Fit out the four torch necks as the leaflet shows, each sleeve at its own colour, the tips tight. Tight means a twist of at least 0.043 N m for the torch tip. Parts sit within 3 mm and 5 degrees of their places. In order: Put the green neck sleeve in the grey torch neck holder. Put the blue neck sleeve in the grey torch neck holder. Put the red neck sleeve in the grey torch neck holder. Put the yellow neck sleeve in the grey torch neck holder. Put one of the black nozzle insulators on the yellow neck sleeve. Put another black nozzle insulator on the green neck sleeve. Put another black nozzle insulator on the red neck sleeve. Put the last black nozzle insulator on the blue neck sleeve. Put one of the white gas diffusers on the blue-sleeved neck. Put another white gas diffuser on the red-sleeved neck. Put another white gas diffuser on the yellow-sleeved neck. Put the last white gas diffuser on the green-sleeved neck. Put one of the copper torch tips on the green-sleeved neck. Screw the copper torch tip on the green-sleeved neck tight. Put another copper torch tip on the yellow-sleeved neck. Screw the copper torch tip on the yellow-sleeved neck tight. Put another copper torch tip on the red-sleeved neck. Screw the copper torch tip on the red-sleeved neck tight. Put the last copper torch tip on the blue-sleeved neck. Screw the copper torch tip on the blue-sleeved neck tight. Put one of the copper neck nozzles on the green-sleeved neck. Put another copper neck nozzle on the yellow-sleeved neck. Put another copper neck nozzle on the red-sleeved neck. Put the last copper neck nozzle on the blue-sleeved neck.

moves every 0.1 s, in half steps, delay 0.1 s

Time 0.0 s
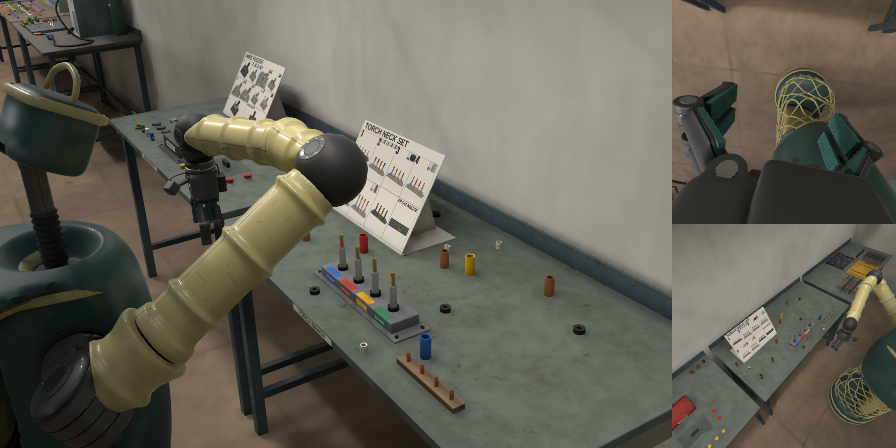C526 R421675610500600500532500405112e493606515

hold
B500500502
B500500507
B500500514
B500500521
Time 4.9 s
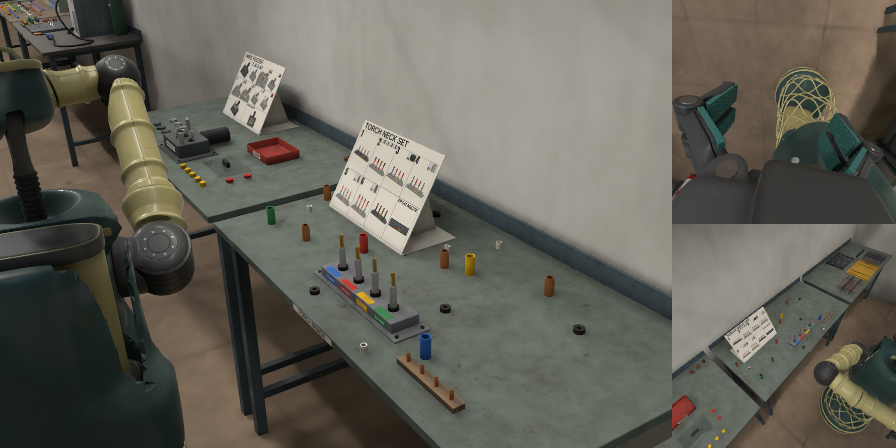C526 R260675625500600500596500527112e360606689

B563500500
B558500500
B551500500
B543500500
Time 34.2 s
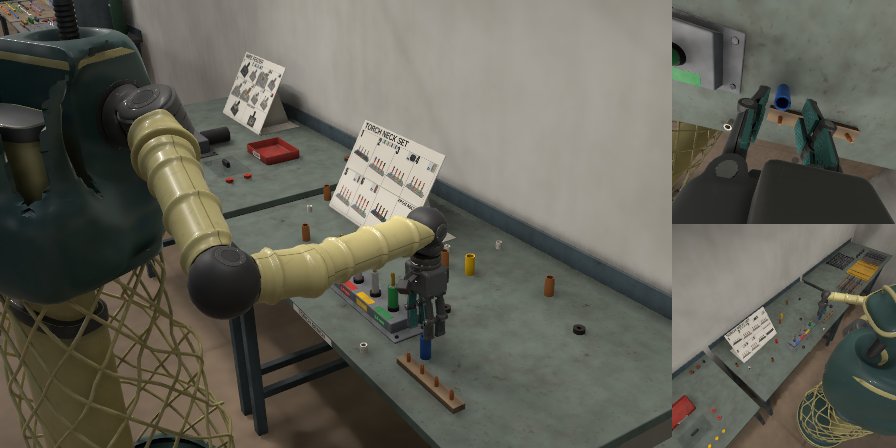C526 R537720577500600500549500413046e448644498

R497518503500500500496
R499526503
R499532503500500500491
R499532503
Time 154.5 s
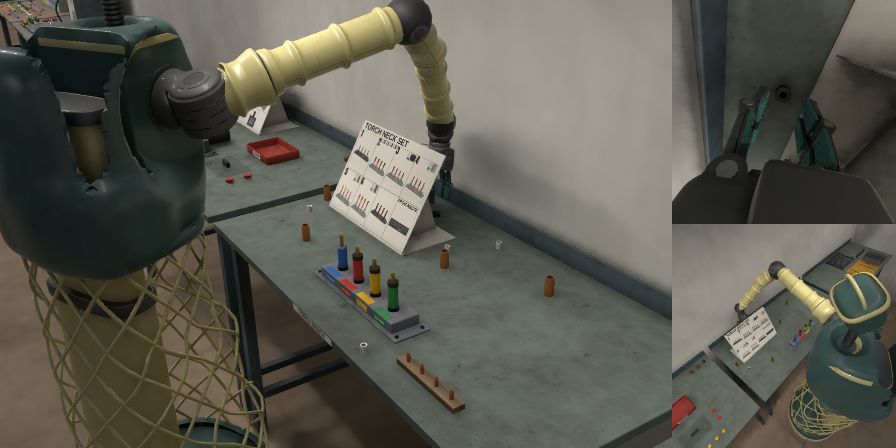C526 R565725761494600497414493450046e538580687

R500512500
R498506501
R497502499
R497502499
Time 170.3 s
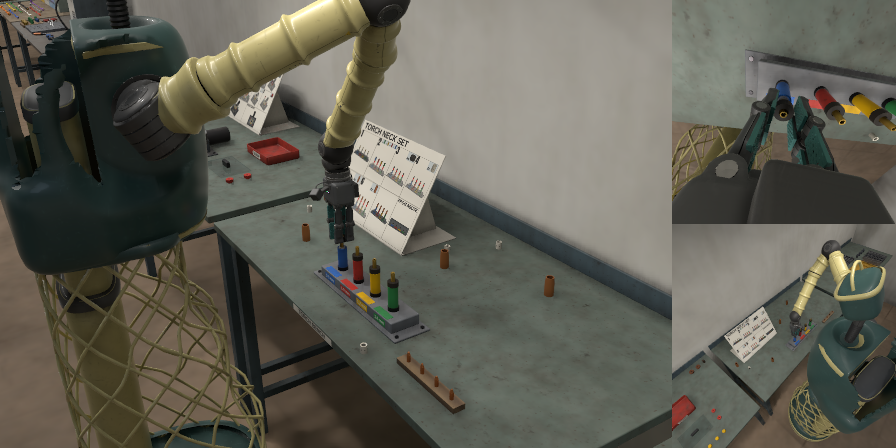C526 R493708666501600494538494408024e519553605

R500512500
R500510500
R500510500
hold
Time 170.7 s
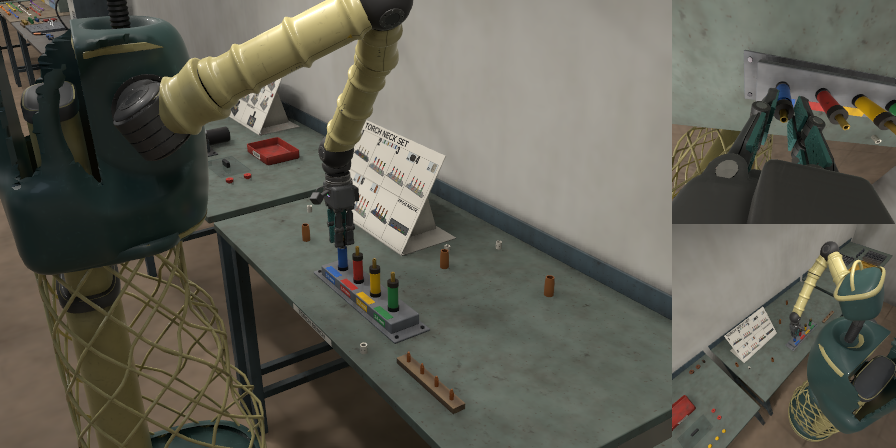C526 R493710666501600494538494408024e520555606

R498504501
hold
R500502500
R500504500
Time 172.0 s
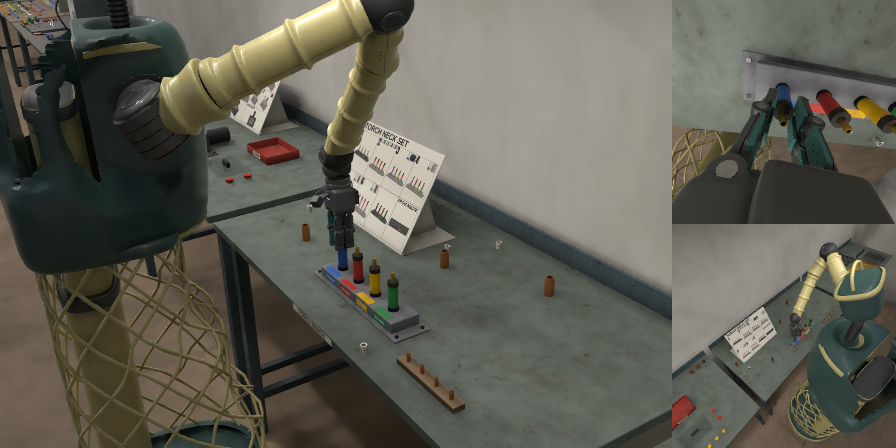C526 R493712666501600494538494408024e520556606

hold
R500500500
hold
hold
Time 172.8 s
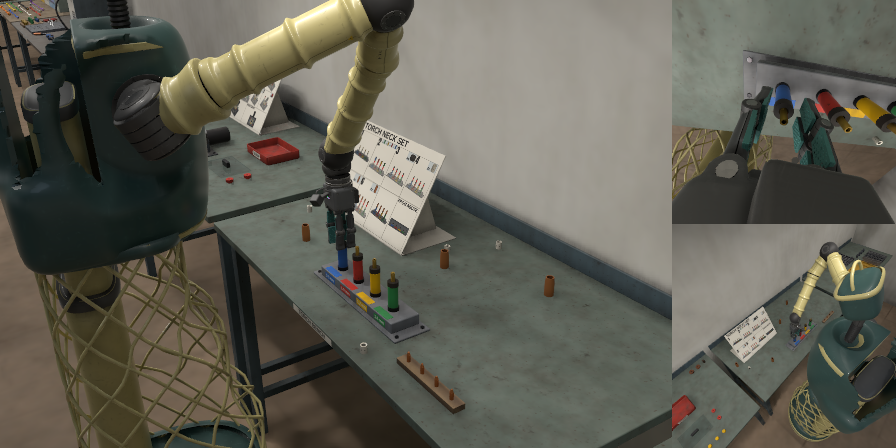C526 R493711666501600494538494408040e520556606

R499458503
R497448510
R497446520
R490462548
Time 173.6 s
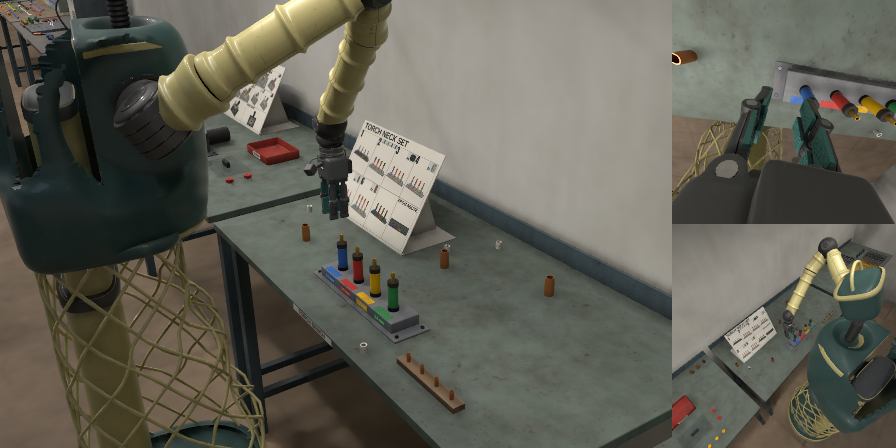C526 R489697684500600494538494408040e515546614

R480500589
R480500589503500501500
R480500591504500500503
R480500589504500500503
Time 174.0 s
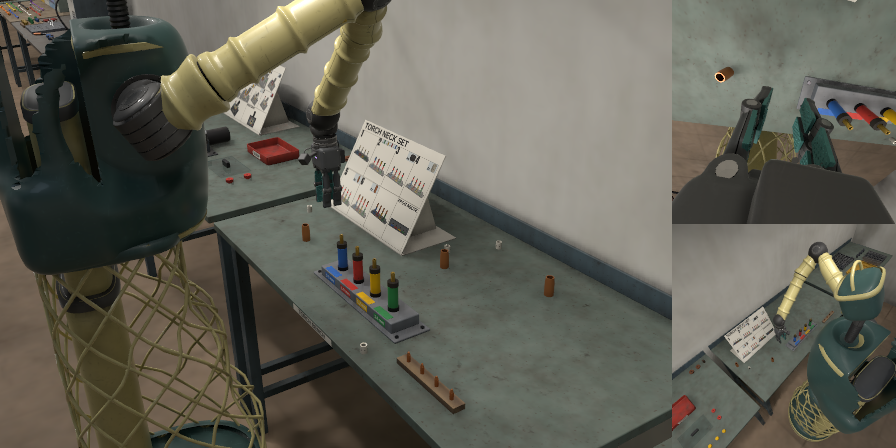C526 R484697704500600495538495408040e515549630

R480498589504500500503e489514568
R480500589502500499496
R480502589502500499500
R480500591
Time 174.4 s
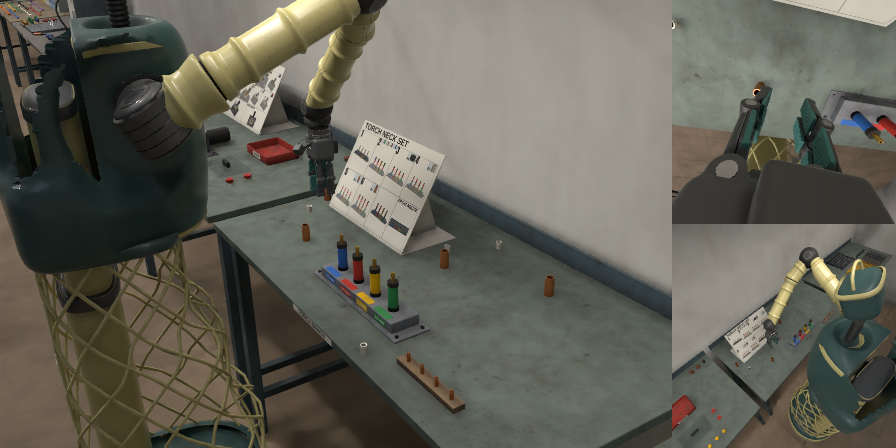C526 R480697723500600496538496408039e512553645

R480500589504500500500
R480500589e482522560
R480498589
R480500589504500499500
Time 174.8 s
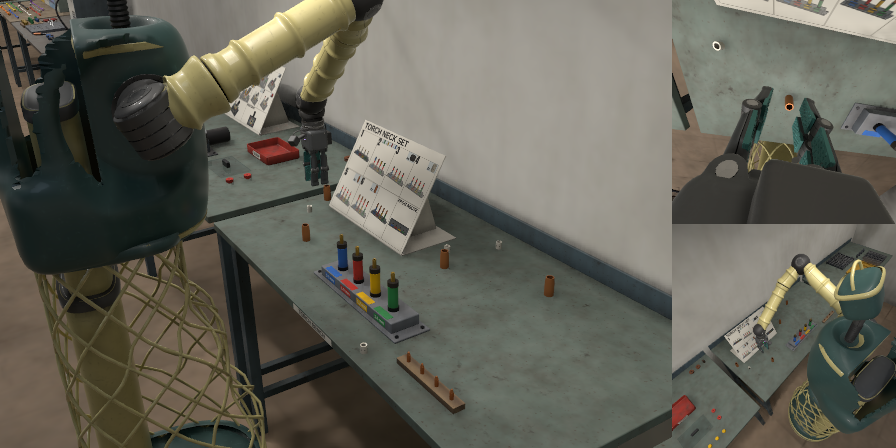C526 R475697743500600498538498408039e509559659

R479502587
R481506586e475528560
R480512584
R479528582
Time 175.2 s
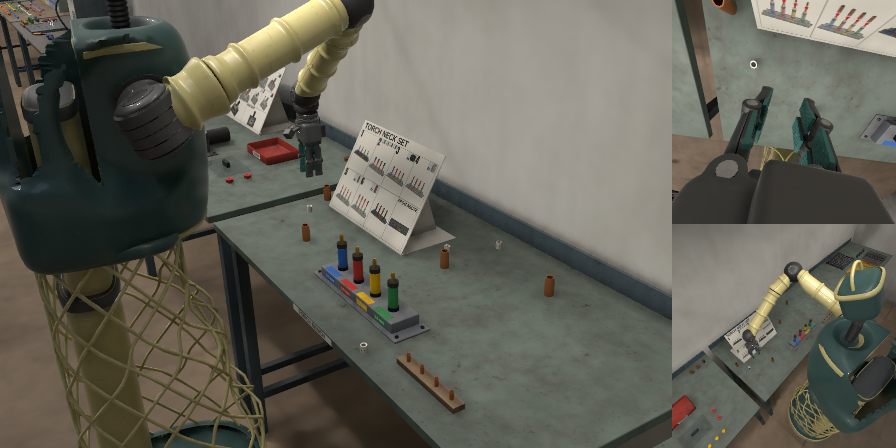C526 R470698763500600499538499408039e504566673

R482544573502500499503e475552560
R489558555
R492566537502498499496e503580526
R497564520e518588508
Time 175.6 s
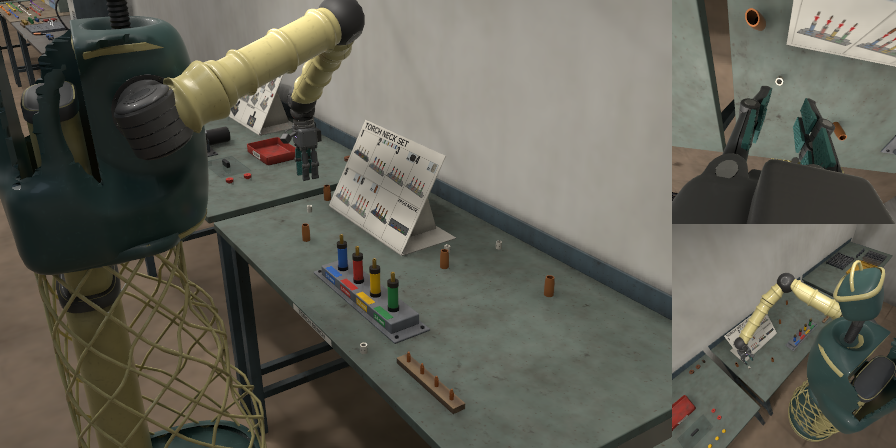C526 R467708777500600499538499408043e499577686

R501558508e522582496
R499550503
R496542500
R498532501
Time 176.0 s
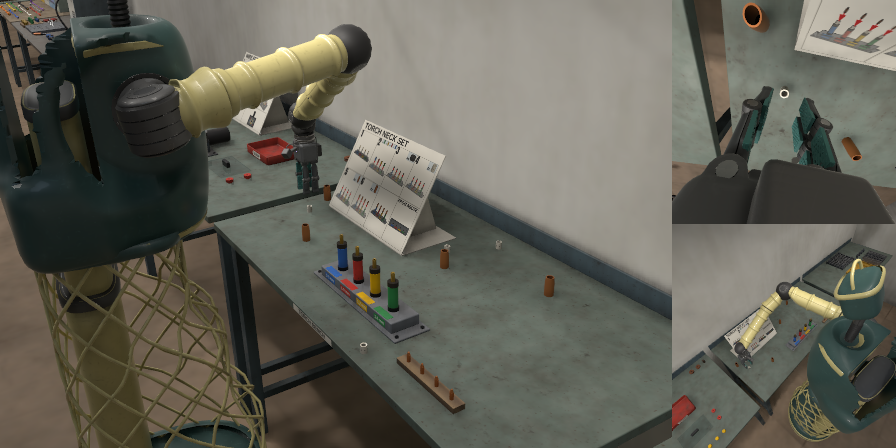C526 R466720780500600499539499408039e502595687

R500528500
R499522498e505528496
R499518498
R500514500e509530490
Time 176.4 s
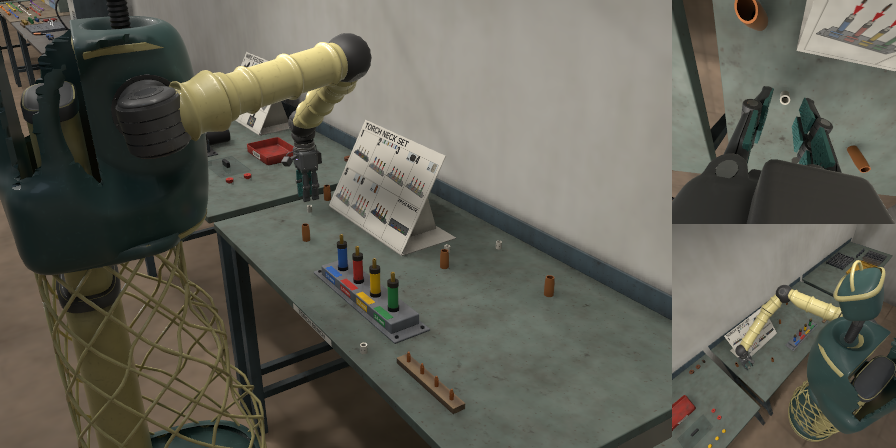C526 R466726780500600499539500408039e502600688

R500508500
R499508498e506520493
R500506500
hold
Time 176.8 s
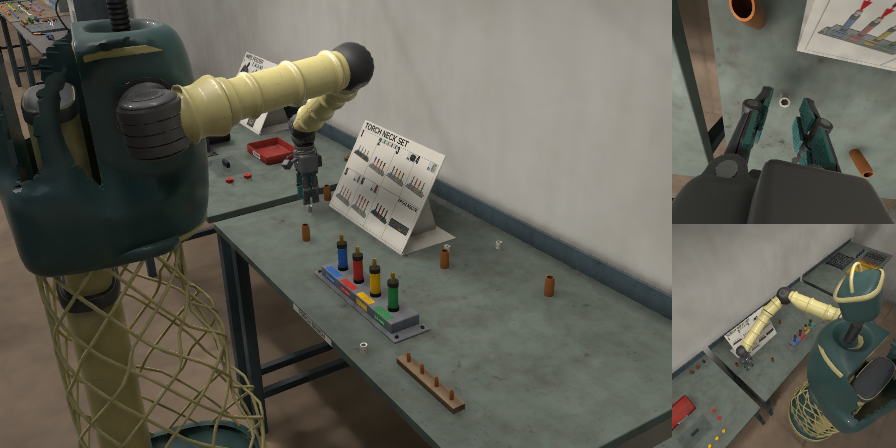C526 R466728780500600500539500408039e504605686

hold
hold
R502508499
R504518499500502500496
R502524499
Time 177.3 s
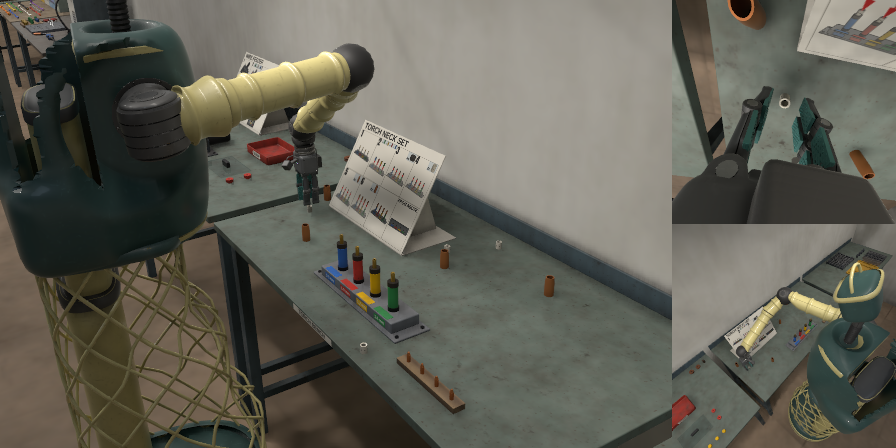C526 R466729780500600500539500408039e504606686

R500526500500500500494
R498522501
R500518500
R499512498
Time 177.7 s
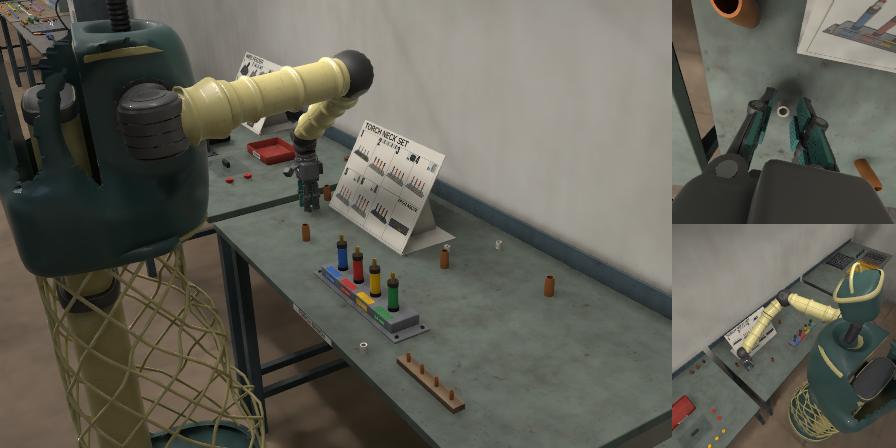C526 R466735780500600499538499408030e503610687

R499508498
R500504500
R500502500500500500503
hold
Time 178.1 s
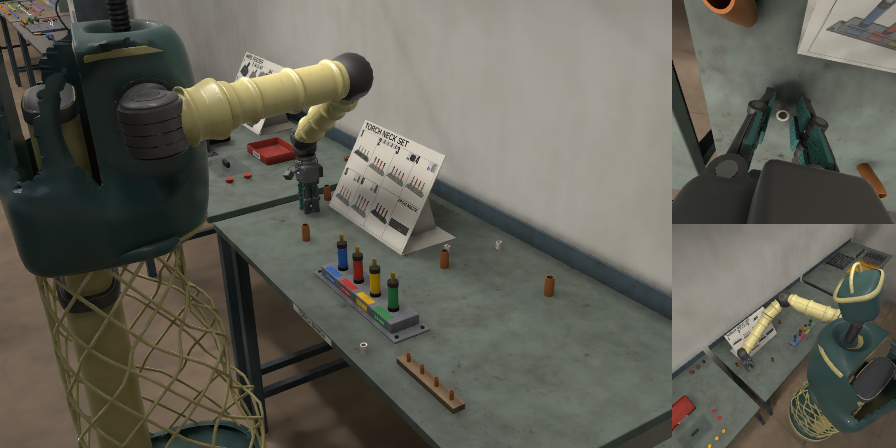C526 R466737780500600499538500408030e503612687

hold
R500500500500500500495
hold
hold
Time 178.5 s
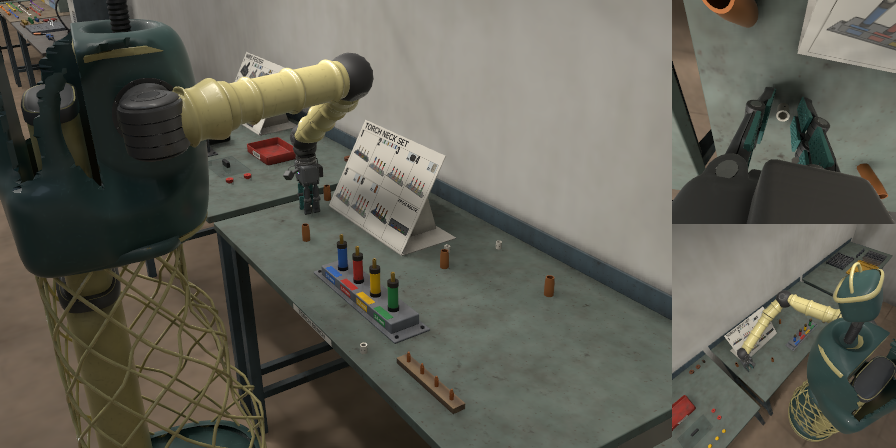C526 R466737780500600499538500408033e503612687

hold
hold
hold
R499500498
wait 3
R500500500500500500479
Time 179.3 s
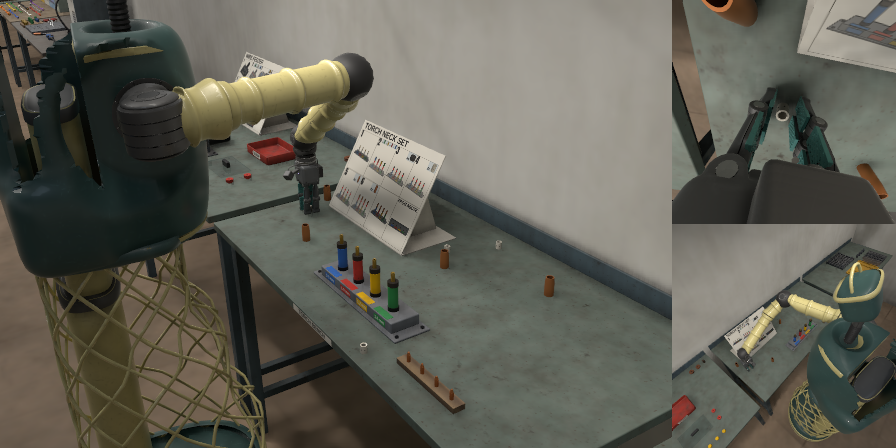C526 R466737779500600499538500408029e503612687

hold
hold
hold
hold
hold
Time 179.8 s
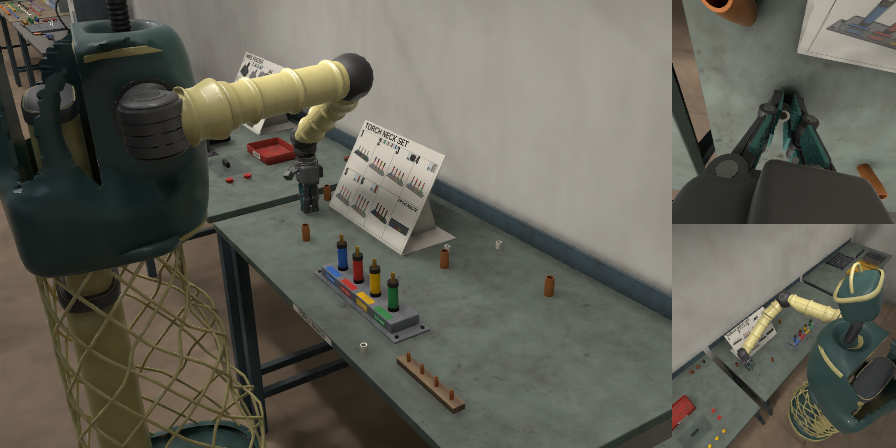C526 R466737779500600499538500408012e503612687

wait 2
R500490500
R500478500
R500468500
R500458500
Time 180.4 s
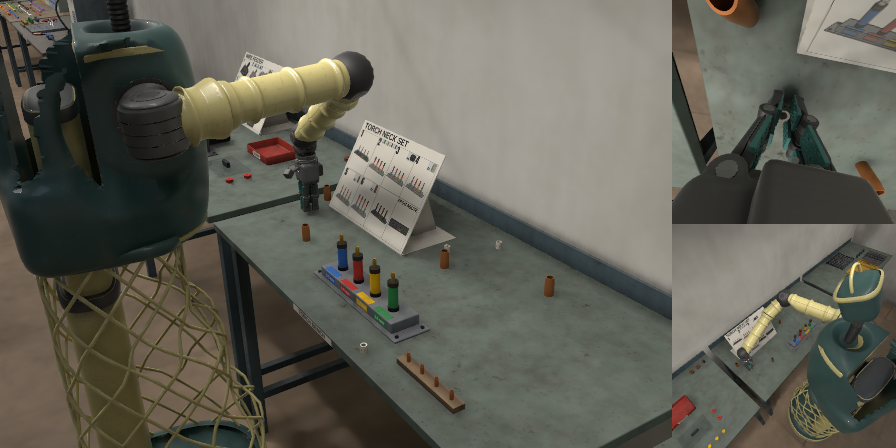C526 R467735779500600500538500408012e503610687

R501446502
R501438502
R500426500
R499418498
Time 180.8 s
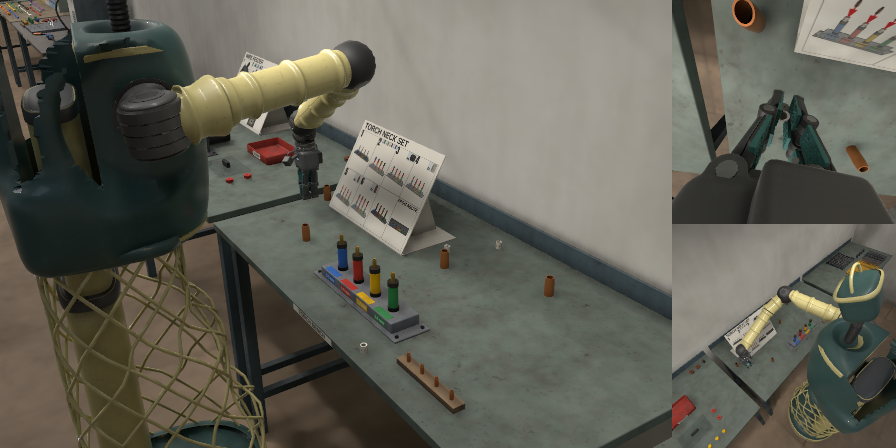C526 R467723780500600500538500408012e505603685

R502414493e507440478
R501414487
R506420470
R511434449
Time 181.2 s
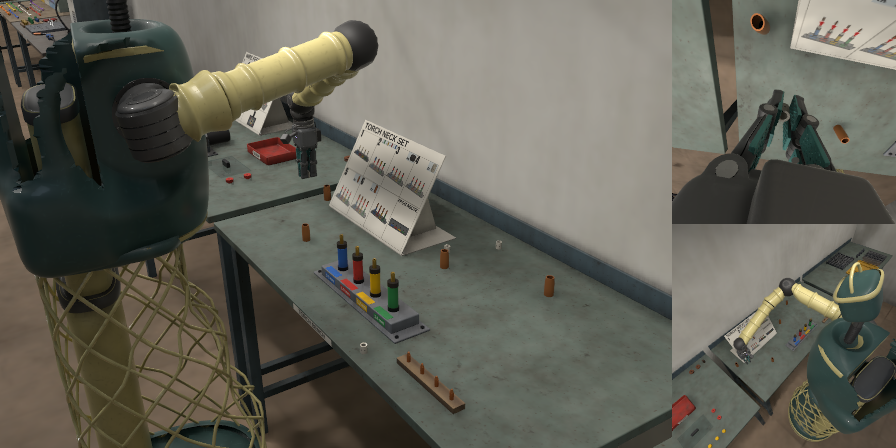C526 R467704778500600500538500408012e506590680

R515456431
R521476418
R521490413
R519498412e526474431
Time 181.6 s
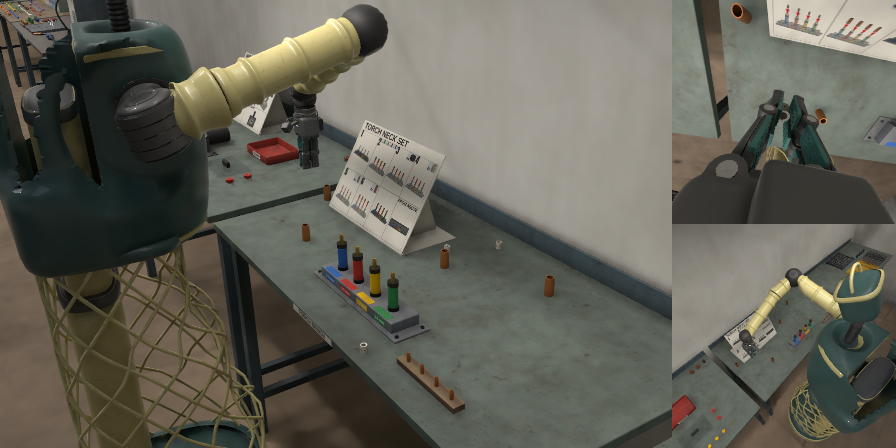C526 R470694764500600500538500408012e512580666

R517502413
R517502413
R519502412
R519502414
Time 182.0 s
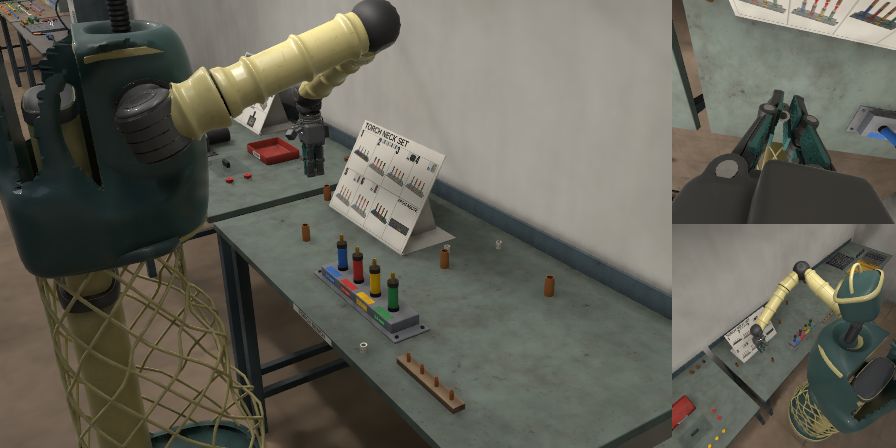C526 R474694744500600500538500408012e518575651

R519500414
R519500414
R519500414
R519500414
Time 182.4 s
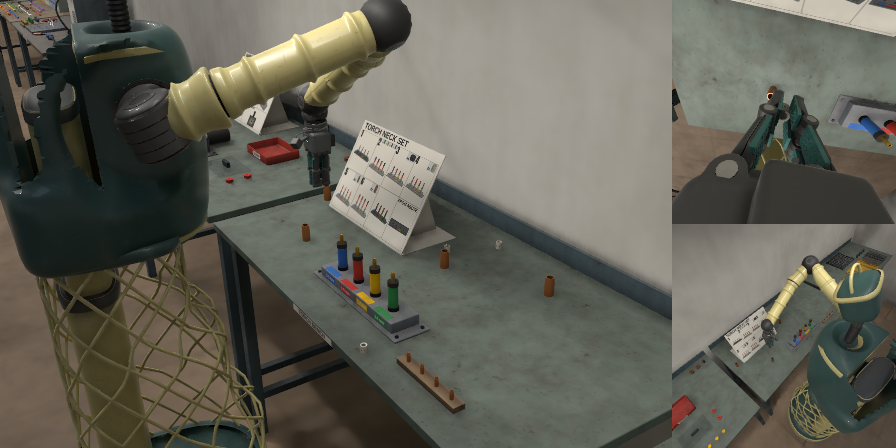C526 R479694725500600500538500408012e522571633

R521498413
R521500413
R519500414
R519500412
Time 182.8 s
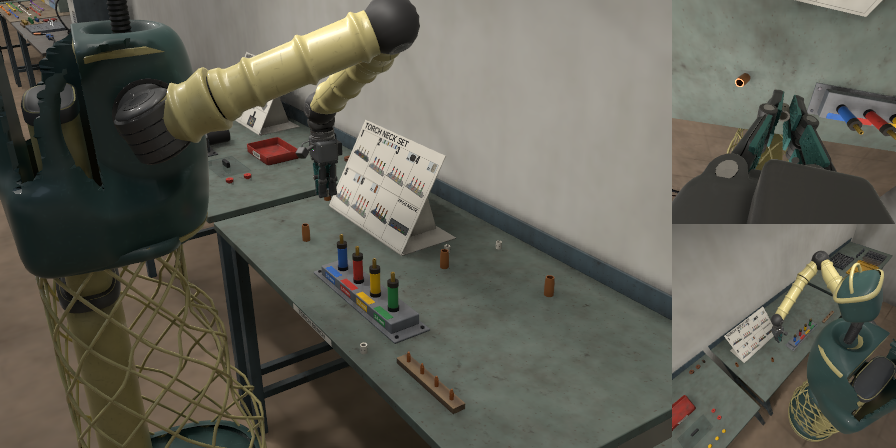C526 R484694706500600500539500408012e524569615

R519498412
R517498413
R517500419
R515500426
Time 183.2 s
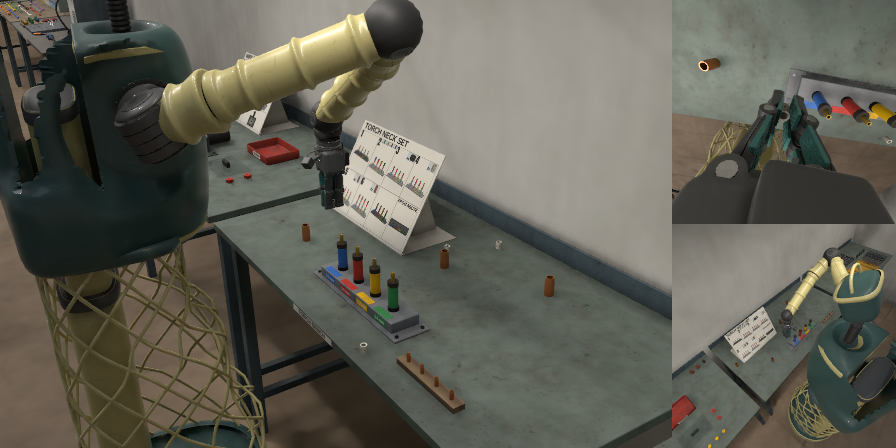C526 R488694686500600500539500408012e523567594

R513500438
R512502446
R510508458
R508514469
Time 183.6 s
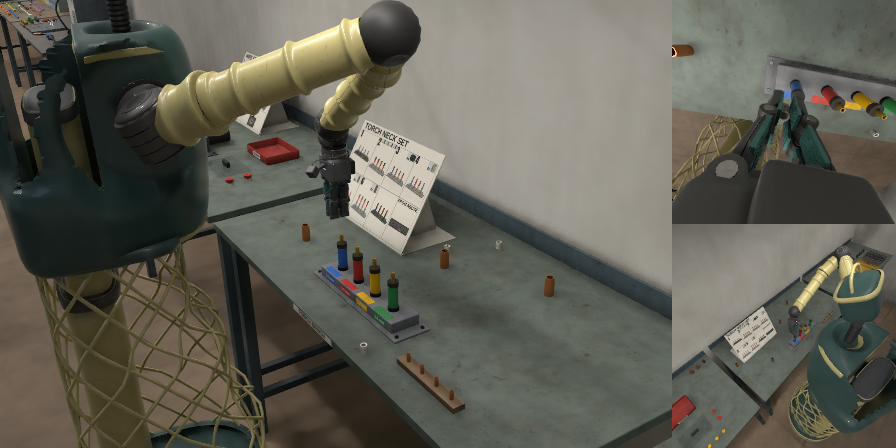C526 R491694671500600500538500408012e520566578

R505520479e503518480
R502522489
R500520496
R500518500
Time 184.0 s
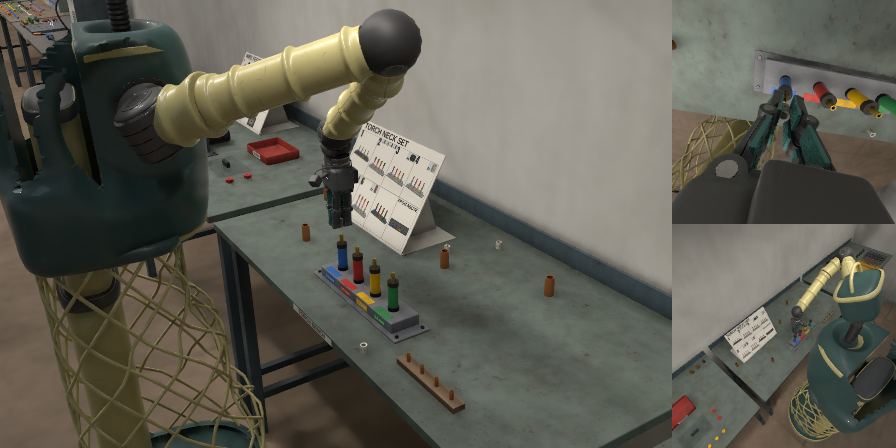C526 R493698666500600500538500408012e521569573

R500514500
R500510500
R500508500
hold
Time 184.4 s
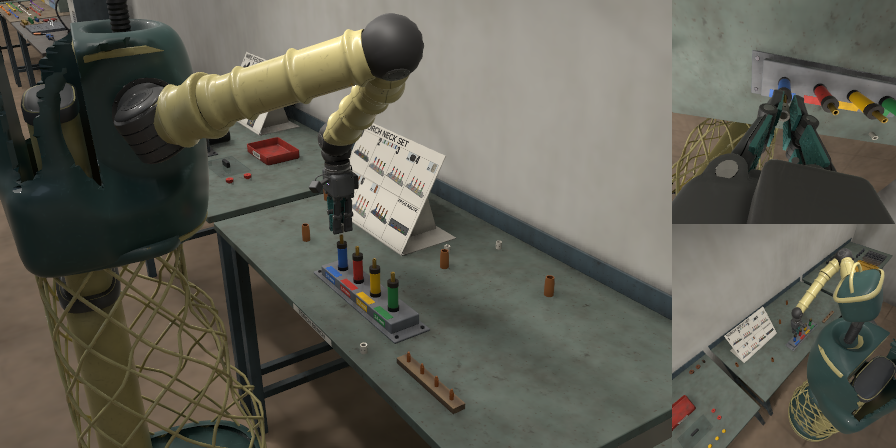C526 R493701666500600499538500408012e522571574

R498502501
hold
hold
hold
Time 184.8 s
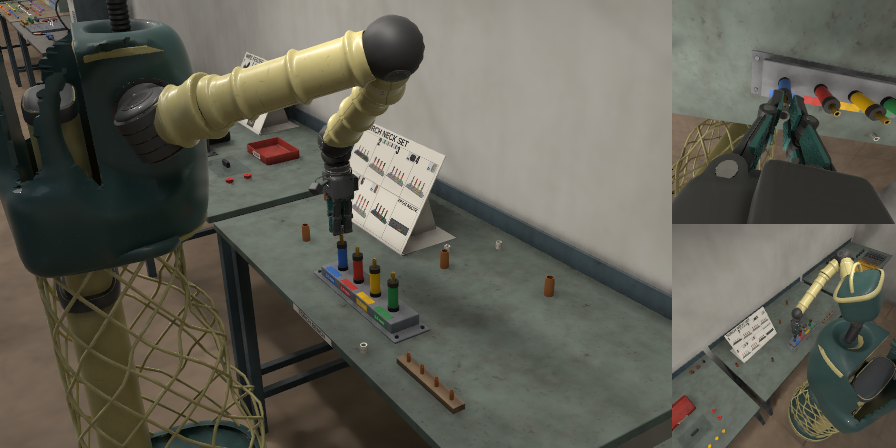C526 R493702666500600499538500408012e522572575

R501500502
R503502503
hold
R500502500
R498502501
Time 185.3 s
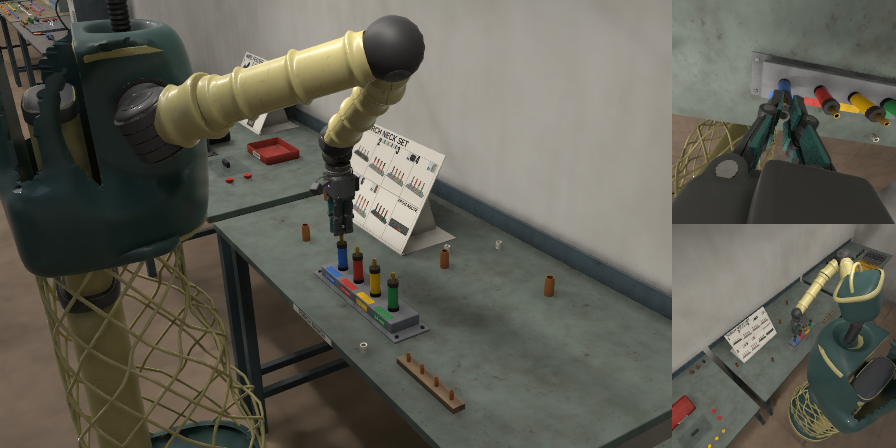C526 R493702666500600499538500408012e522572575

R498504501
R500504500
R500504500
R500504500
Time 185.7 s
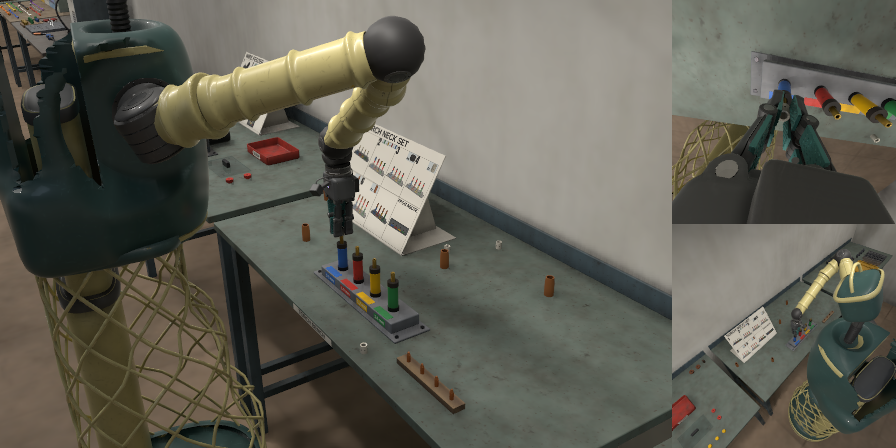C526 R493703666500600499538500408012e522573575

R498504501
R498506501
R500510500
R500512500
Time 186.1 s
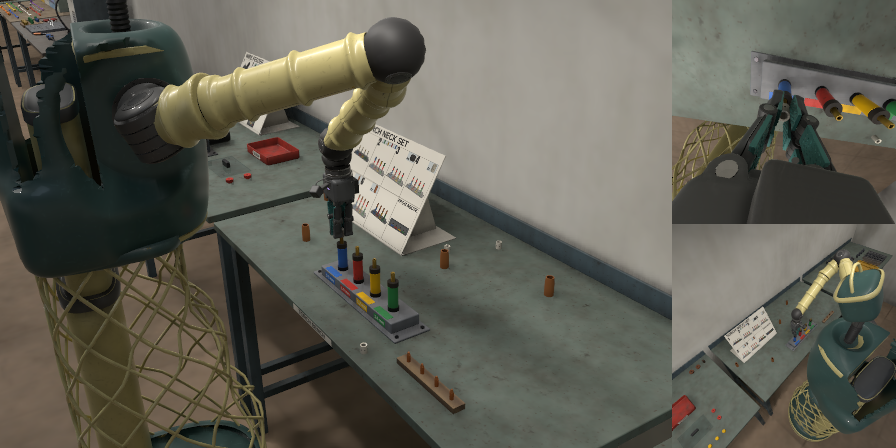C526 R493704666500600500539500408012e523573576

R500510500
R500510500
R500510500
R501510502
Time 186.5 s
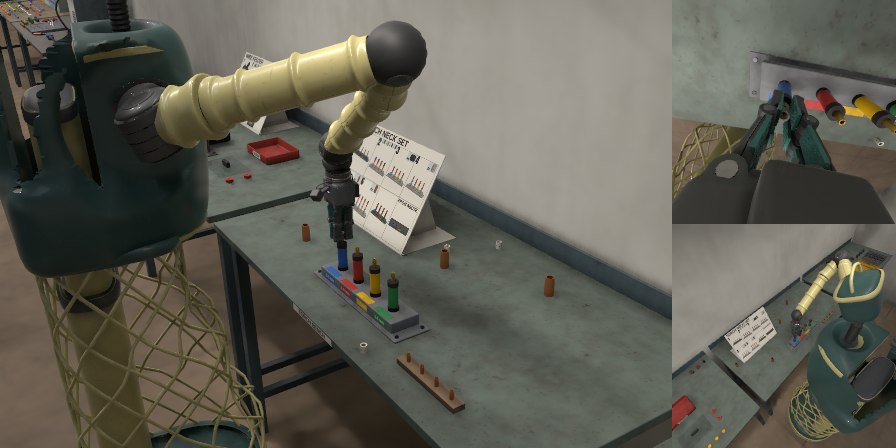C526 R493707666500600500538500408012e523575577

R501506502500500500500
R500504500
hold
R500502500
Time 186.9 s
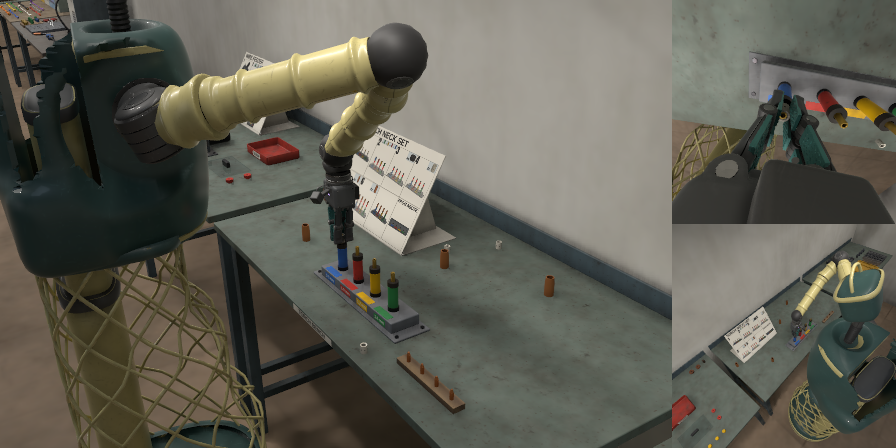C526 R493708666500600500538500408012e524576577

R500504500
hold
R500502500
R500504500
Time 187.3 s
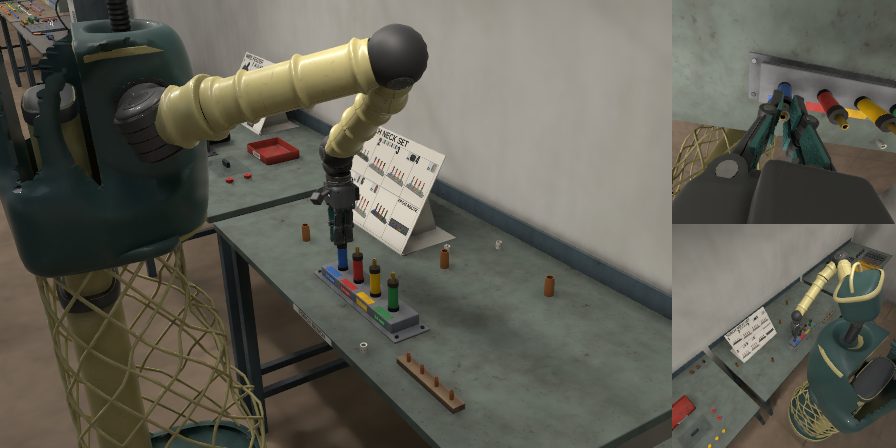C526 R493709666500600500538500408012e524576577

hold
R500500500
hold
hold
hold
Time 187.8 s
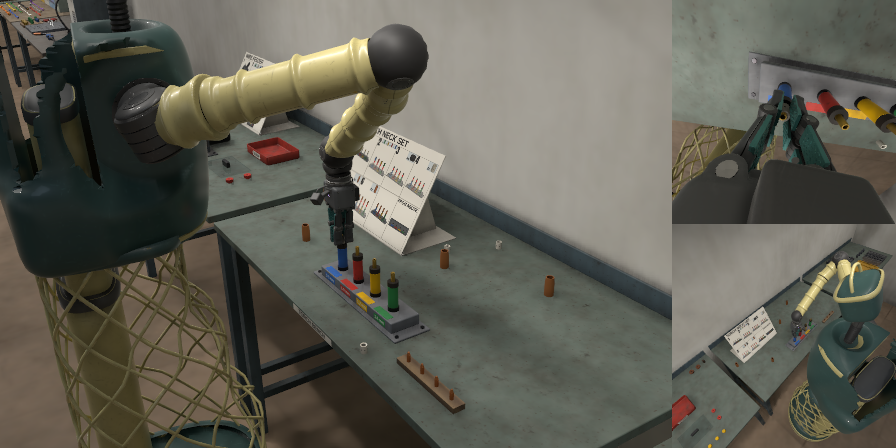C526 R493709666500600500538500408012e524576577

hold
hold
R500500500500500500518
hold
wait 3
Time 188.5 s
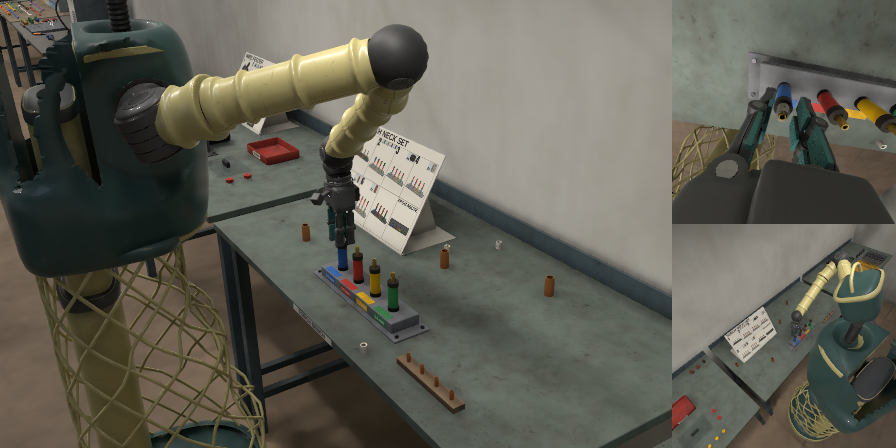C526 R493709666500600500538500408030e524577577

hold
R500490500
R500480500
R498470501
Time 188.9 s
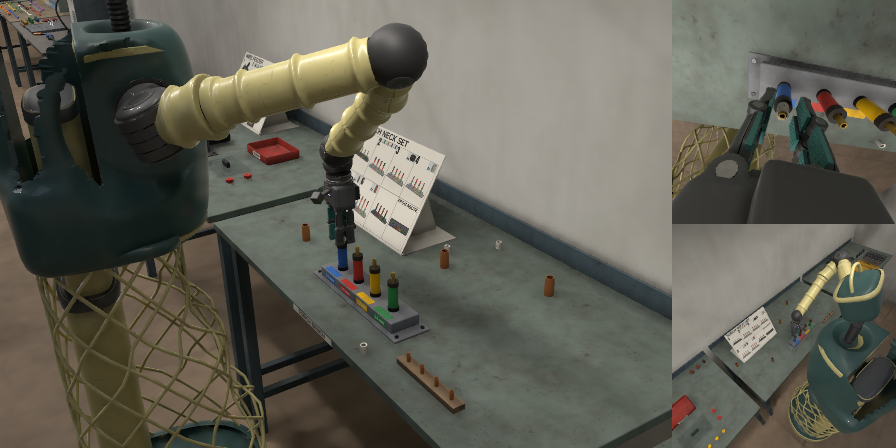C526 R493708666500600500538500408030e524576577

R501462504500500500504
R517456506
R535458508
R554476514503498501497
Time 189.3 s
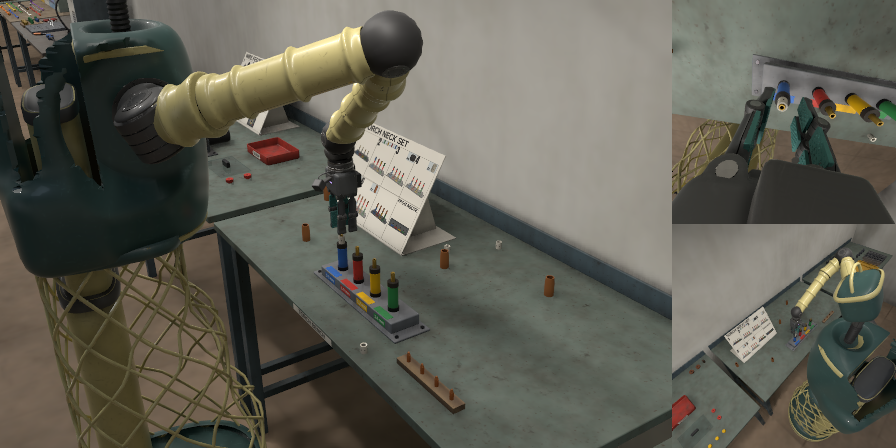C526 R496699667500600500538500408034e521570574

R567494520503496501500e501508491
R574502522503496501500
R574504522503496501500
R572504520502496499500
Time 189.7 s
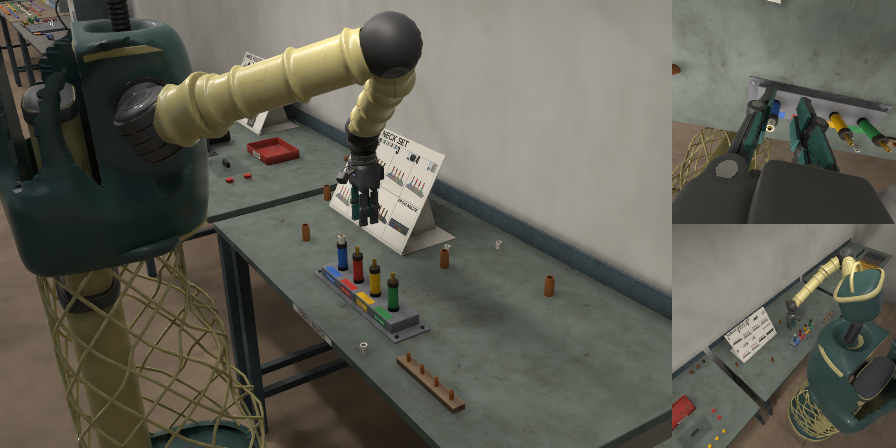C526 R511697671498600502541502409031e521570572

R572502522502496499500
R572500522503496501505
R574502522
R574502522504496499500
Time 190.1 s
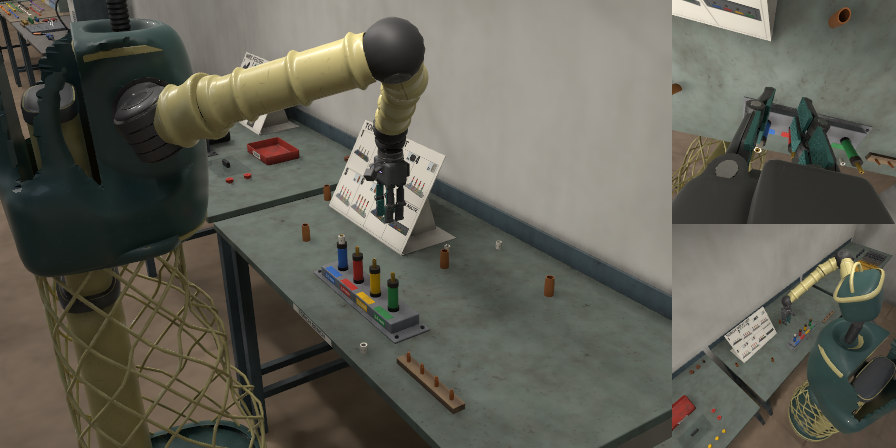C526 R527698676497600503543504410037e522573574

R574502522504496499500
R572502522503496501500
R572502522503496501500
R574502522
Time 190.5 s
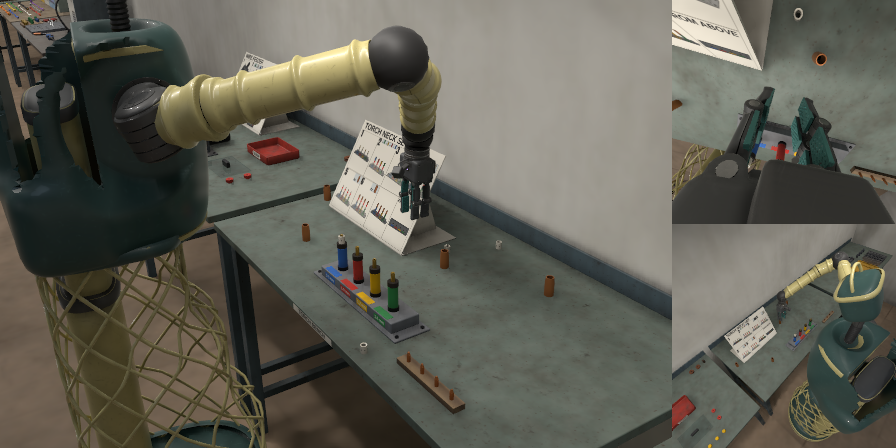C526 R543699681496600505546506412036e524577577

R572504520504498499503
R570506523504496499500
R570512523502496499496
R567524526502498499500
